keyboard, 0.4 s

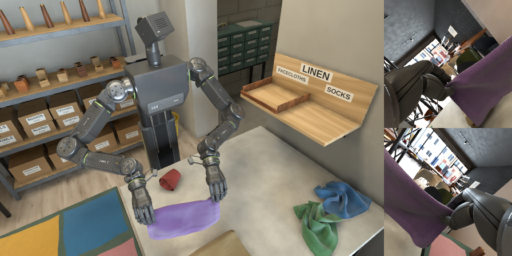R -195 716 462, 20 87 -45, 34 -50 -80, 3, tips 15 31 104, 18 47 105, 4 47 105, -10 42 102, -24 44 92. L 27 700 526, 7 85 -52, -10 53 84, 3, tips 14 -34 103, 18 -49 105, 4 -50 105, -11 -44 102, -23 -45 91. Base. Camera 907, -4 58 81, 100 8 0

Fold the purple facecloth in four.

R> d1 f22 x3 L> f21 w1 x2
